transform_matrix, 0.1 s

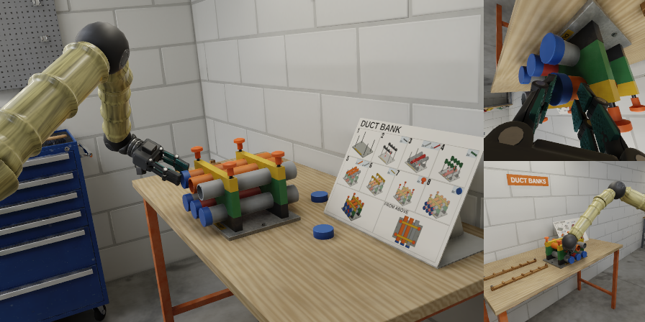R 847 -122 148, 15 -85 -50, 91 -8 40, 36. Base. Camera -252 -975 526, 84 48 -25, 47 -88 -10
matrix: 0.384 0.911 0.149 0.847 0.518 -0.079 -0.852 -0.122 -0.765 0.404 -0.502 0.148; gripper: 0.036
base: 0.000 0.000 0.000

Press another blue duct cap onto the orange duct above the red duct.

matrix: 0.384 0.911 0.149 0.844 0.519 -0.080 -0.851 -0.106 -0.763 0.404 -0.504 0.157; gripper: 0.043
